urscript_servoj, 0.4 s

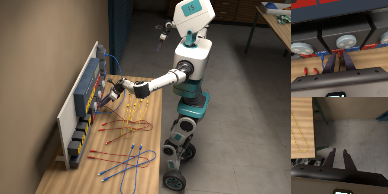R joints 132 90 -127 114 -92 81 -161, 415 -439 191, 25 2 -97, 10 -100 0, 32. L joints 89 60 -114 108 36 -56 89, 572 354 78, 62 18 -76, 28 -96 0, 32. Torso joints 388. Base. Camera -196 1679 1274, 25 -76 -59, -93 -35 6
servoj([2.3049, 1.5650, -2.2109, 1.9905, -1.6087, 1.4186, -2.8126]) # right
rq_move(191) # right
servoj([1.5466, 1.0524, -1.9970, 1.8815, 0.6204, -0.9855, 1.5514]) # left
rq_move(191) # left
set_torso([0.388])
set_base([0.000, 0.000, 0.0000])

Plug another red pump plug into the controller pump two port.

servoj([2.3041, 1.5659, -2.2116, 1.9914, -1.6100, 1.4174, -2.8124]) # right
servoj([1.5773, 1.1372, -1.9982, 2.0538, 0.5953, -1.0807, 1.5830]) # left
set_base([0.000, 0.000, -0.0001])
